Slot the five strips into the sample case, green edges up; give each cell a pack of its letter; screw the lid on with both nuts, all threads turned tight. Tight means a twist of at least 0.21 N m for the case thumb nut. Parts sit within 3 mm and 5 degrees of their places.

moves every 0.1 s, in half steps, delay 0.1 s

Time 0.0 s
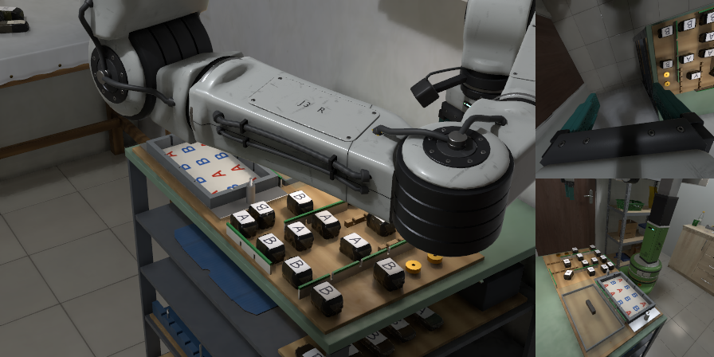C532 R564639468500600500454500589094e535594392

hold
B500503500
B499512500
B498523500
B498533500
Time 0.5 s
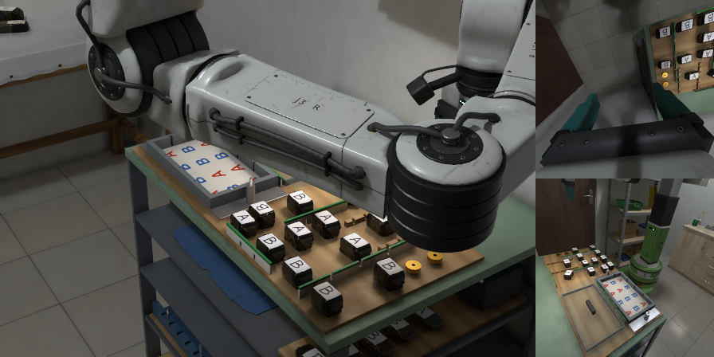C532 R562639471500600500454500589094e534594394

B497542500
B496549500
B496553499
B496555499
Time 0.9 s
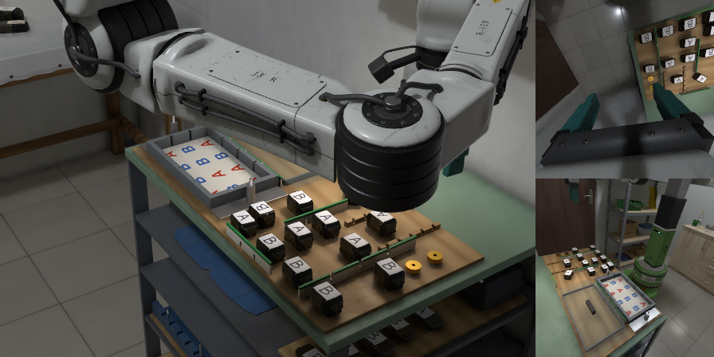C532 R552639488500600500454500589094e524594410

B496554500
B497550500
B497543500
B497535500
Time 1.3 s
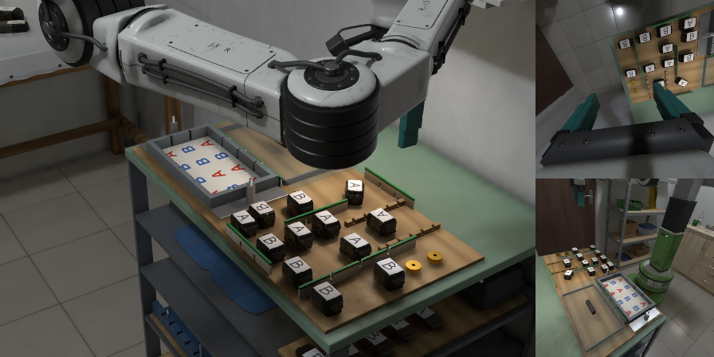C532 R541639507500600500454500589094e512594430

B498525500
B499513500
hold
hold
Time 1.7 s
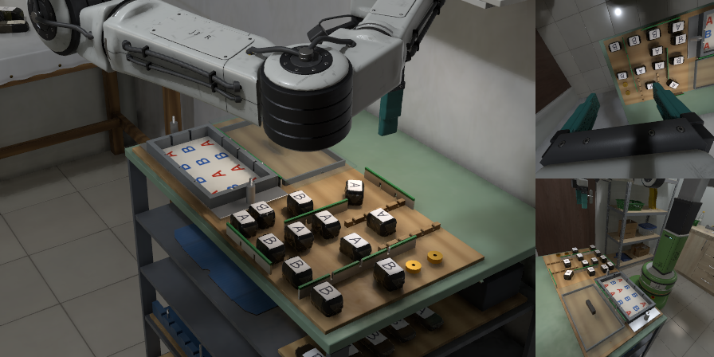C532 R536639515500600500454500589094e506594439

hold
R499520503500508500460e499494498
R499540503500518500460e498488496
R501544502500528500460
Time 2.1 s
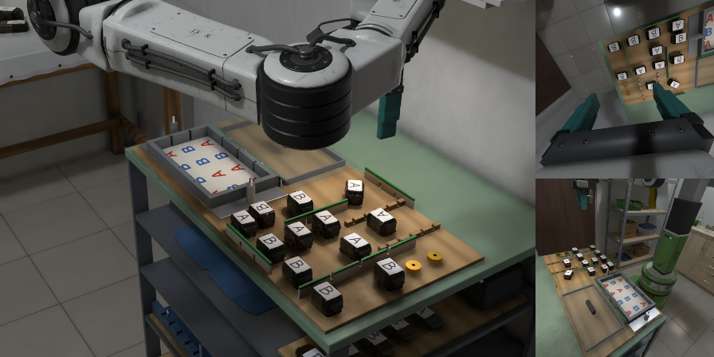C532 R536642515500600500458500591094e506594439

R501536502500536500500
R501530502500540500500
R499528503500540500460
R499526503500538500460
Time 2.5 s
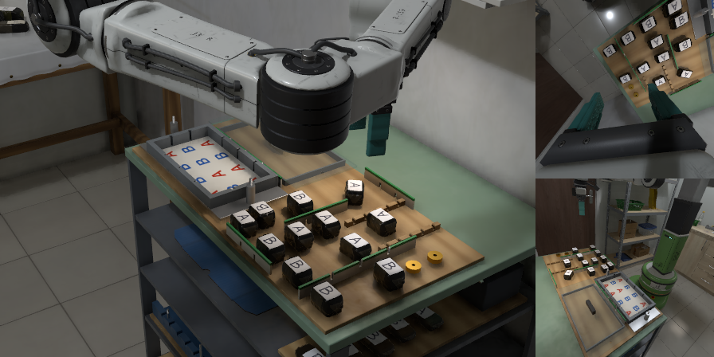C532 R536650515500600500483500598074e506595439

R498524501500538500460
R500524500500540500460
R500526500500540500464
R499524503502538499500
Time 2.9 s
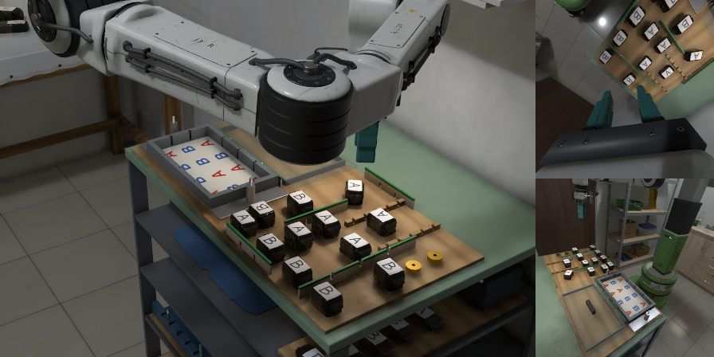C532 R536655516500600500512500599038e506598439

R499524503502538499500
R501524502500540500500e497526504
R501526502500540500500
R501524502499540498500
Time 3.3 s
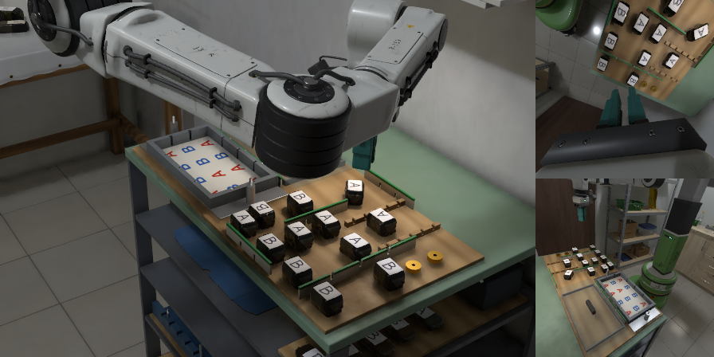C532 R536660516500600500539500592016e505603439

R498524501500538500500
R499524503500538500500
R501526502500540500500
R501526502500540500500
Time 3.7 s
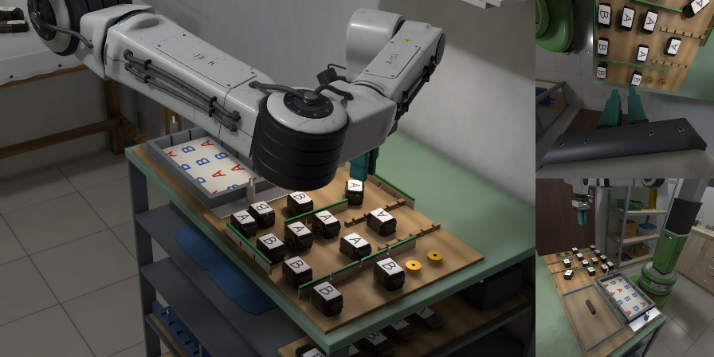C532 R536666517500600500564500577016e505607440

R500524500500538500500
R499524503500538500500
R499524503500540500500e494530505
R499524503500540500500
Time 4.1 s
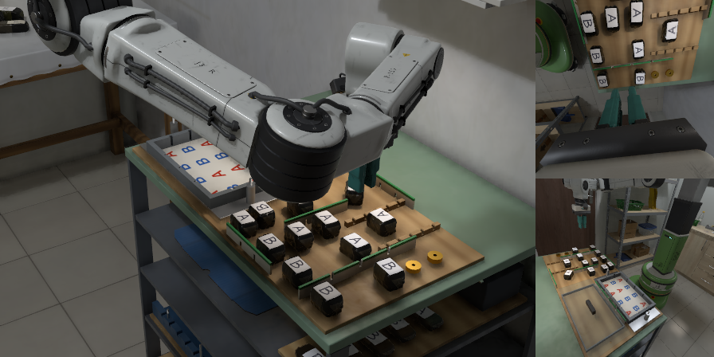C532 R536671517500600500583500556016e504611441

R501524502500538500500
R501524502500538500500
R499526503500540500500
R499526503499540498500
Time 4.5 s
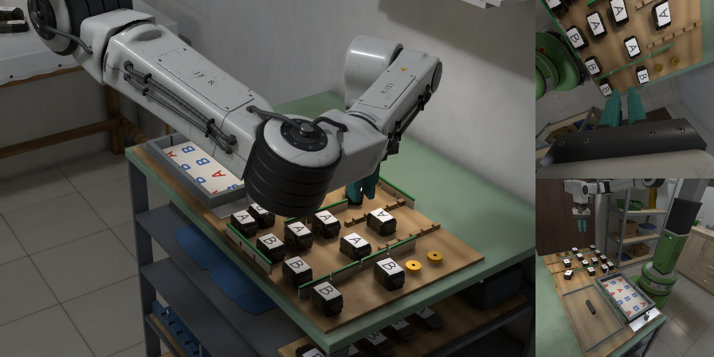C532 R536677517500600500596500530016e503617442

R499524503499538498500
R501524502500538500500
R501524502500540500500e489532505
R501526502500540500500
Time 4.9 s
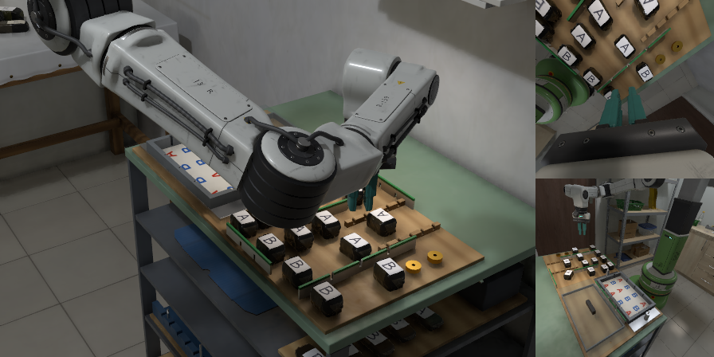C532 R536682518500600500600500501016e502622443

R499524503500538500500
R499524503500538500500
R499526503500540500500
R499526503500540500500
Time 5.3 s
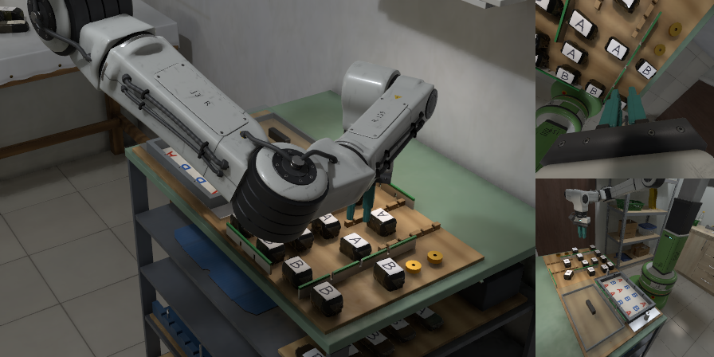C532 R536687518500600500596500473016e500628444

R500524504500540500500
R500524504499538498500
R500524504499538498500e488530511
R501524506500538500500
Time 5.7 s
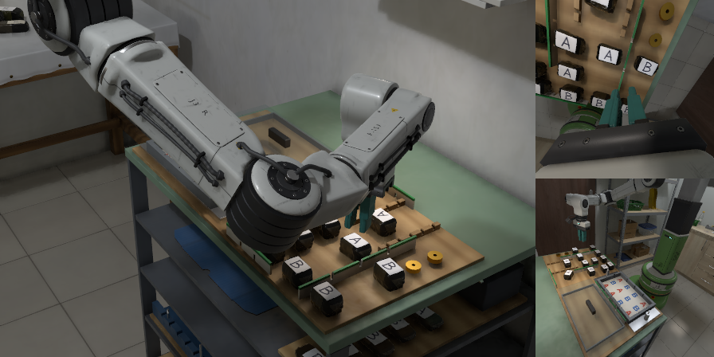C532 R536693519500600500584500446016e498633446

R500524509500540500500
R502526513500540500500
R503530514502538499500
R501536511502530499500
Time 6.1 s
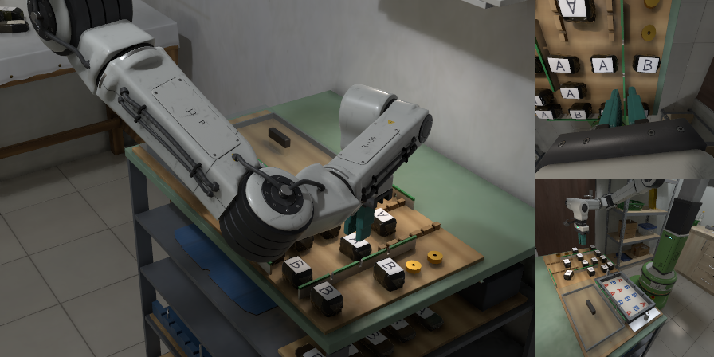C532 R537698521500600500565500424016e496639449

R500540504499520498500
R499526503500510500500
hold
R500500500500500500500
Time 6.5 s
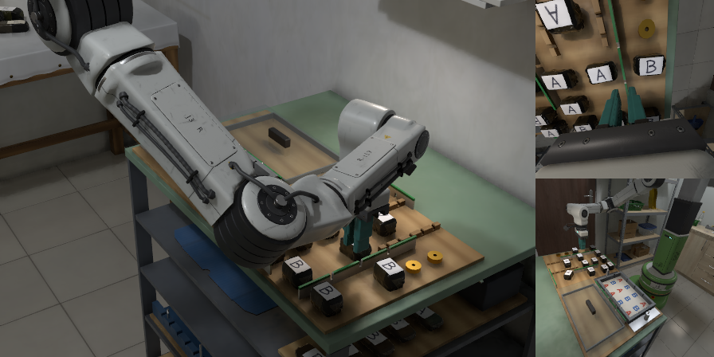C532 R537705523500600500555500416016e494643452

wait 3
R501510497
R502522495
R502532495
R501532497e487516506
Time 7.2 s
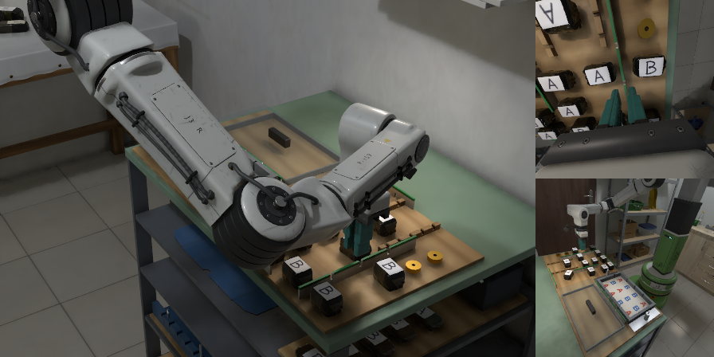C532 R537707522500600500555500417016e493644452

R500530500
R500524500
R500514500
hold
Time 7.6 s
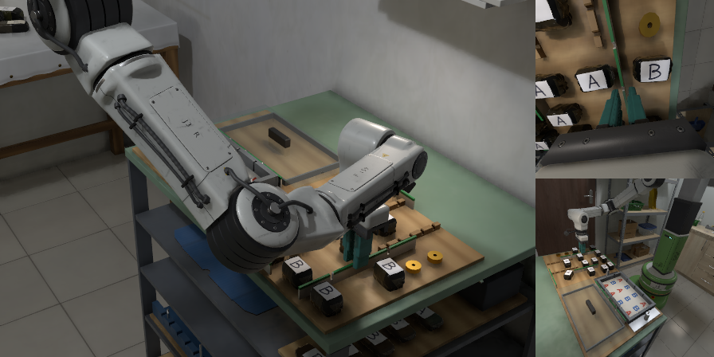C532 R537714522500600500555500417016e491647453

hold
R500498500500500500484
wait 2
R499500498
hold
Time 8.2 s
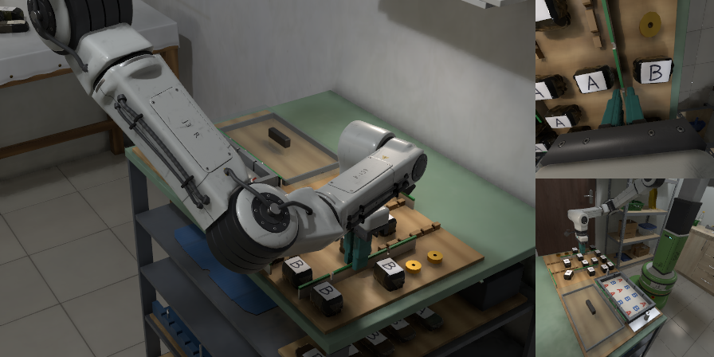C532 R537714522500600500555500417007e491647453

hold
hold
hold
R500484500
R499464503
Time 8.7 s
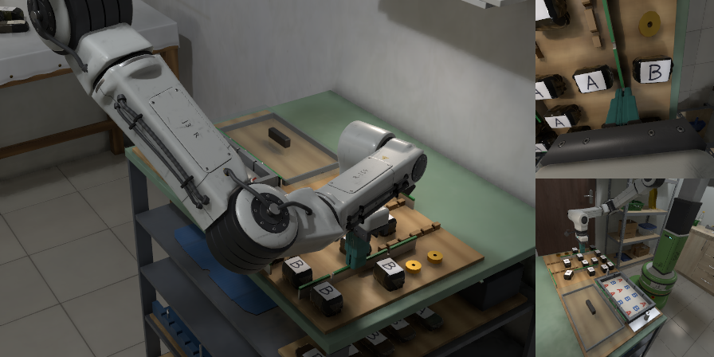C532 R537714522500600500555500417003e491647453

R496434506
R490416512500496500500
R473420531500482500500e527476504
R455440552498470501500e530484520
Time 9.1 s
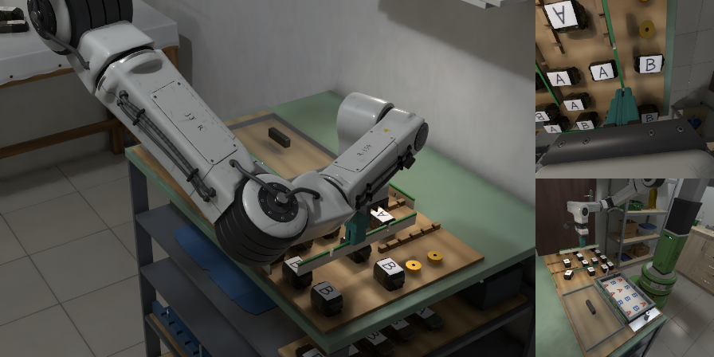C532 R536700523501600500557500418003e494642451

R442462567497464499500e532490533
R441478570497462499500e531494540
R439490571498462501500
R439496571498462501500
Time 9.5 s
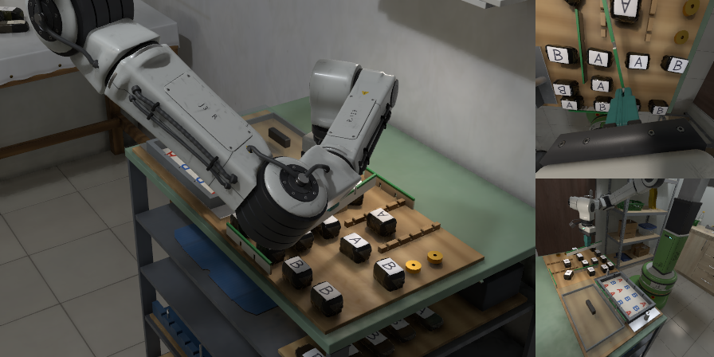C532 R524693537501600499577498436003e501640457

R439498571500460500500
R439500571500460500500
R438500572500462500500e523504569
R438500572498462501500e520506575
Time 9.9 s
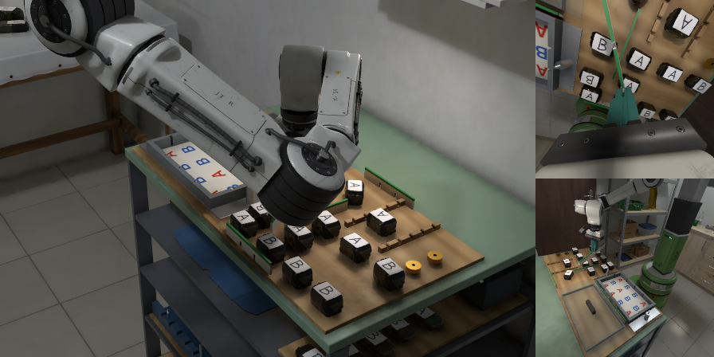C532 R512692552501600498592498460003e507639469

R438498572498462501500e520502580
R439498571500460500500e517498583
R439500571500460500500e514498585
R439500571498462501500e509496589
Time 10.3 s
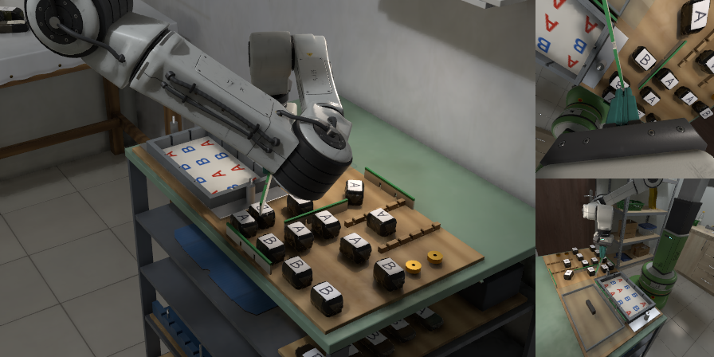C532 R499692568502600497599498488003e512640486

R439500571498462501500e506494591
R439498571500462500500e501492591
R438498572500462500500e495492592
R438498572498460501500e489490595
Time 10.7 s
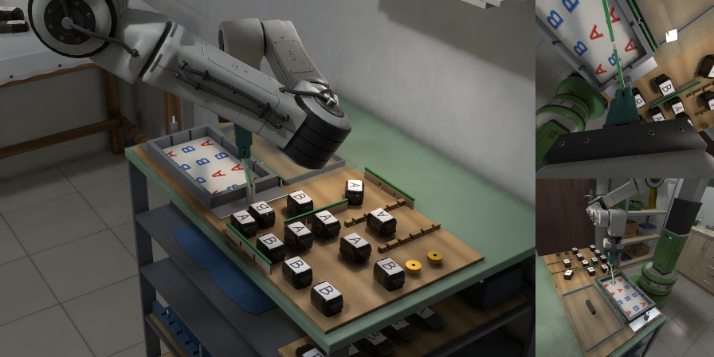C532 R486692583503600496599498516003e513638505

R439500571498460501500
R439502571498462501500
R439512571498464501500
R442526567499468503500
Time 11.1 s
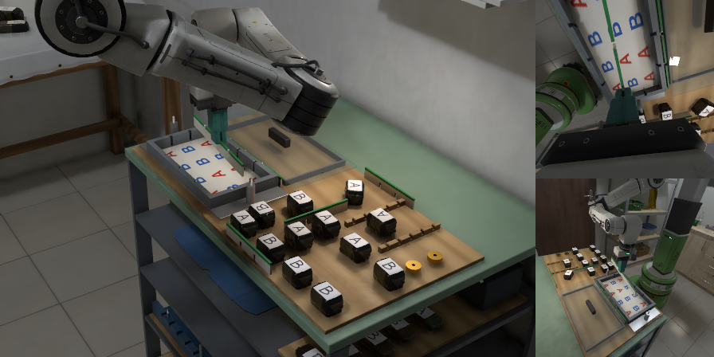C532 R473693598503600495590499543003e511636525

R460540545501480502500
R481546521
R496532504
R500512500
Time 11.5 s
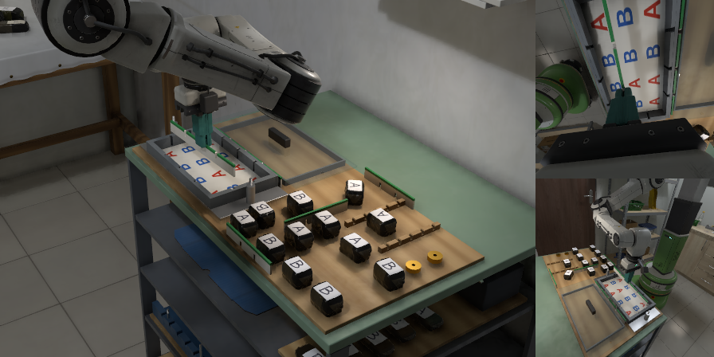C532 R466701606503600495584500554003e505636537

hold
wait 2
R498500501
R495500503499500498500
R493504504e493508504
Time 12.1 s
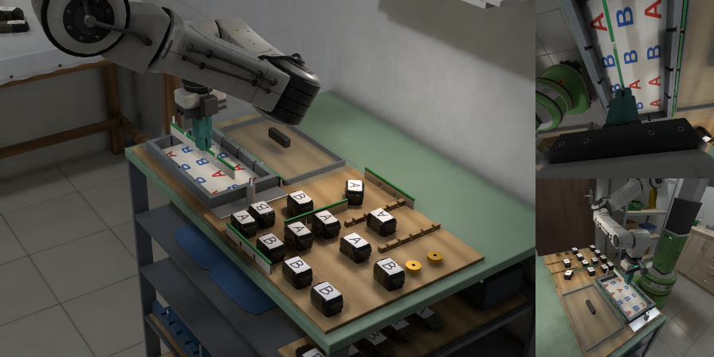C532 R466702606503600495584500554003e505637537

R496508502501500502500
R499510498504500503500
R501510497
R499510498
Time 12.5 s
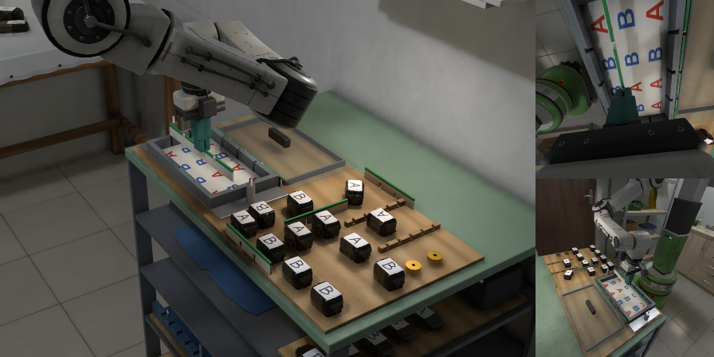C532 R466703607503600496584500554003e504639536

R500510500
R499508503
R497504504
R496506502504500503500
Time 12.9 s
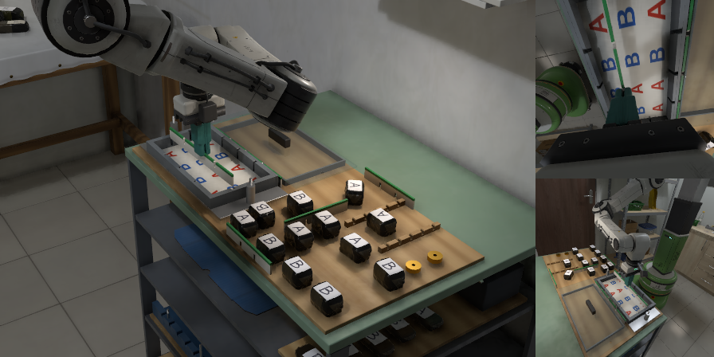C532 R465705607502600497584500554003e503640536

R500508500504500504500
R500510500504500504500
R499510498
R499512498
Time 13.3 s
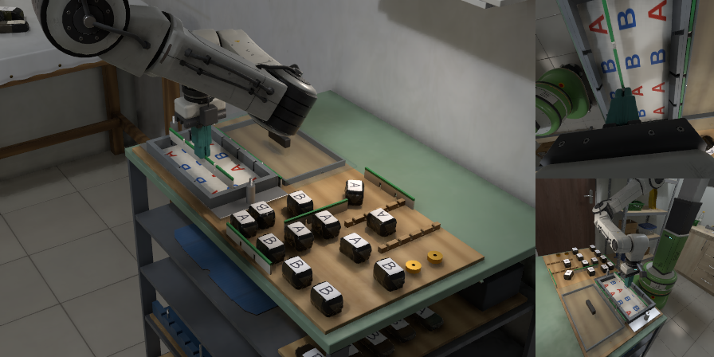C532 R465707607500600499584500554003e503641534

R499512498
R500512500500500500500
R500510500
R500510500
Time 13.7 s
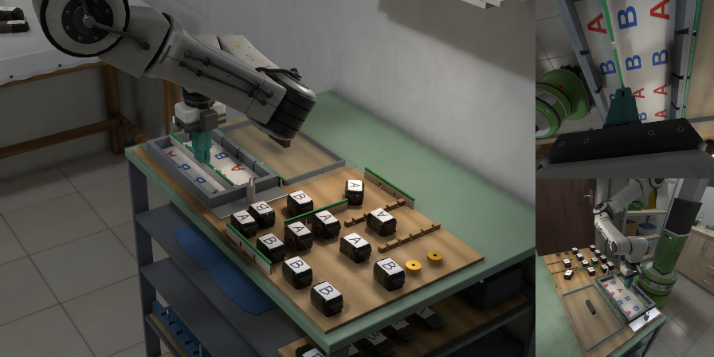C532 R465710607500600500584500554003e503642534

R500510500
R500510500
R500506500
hold
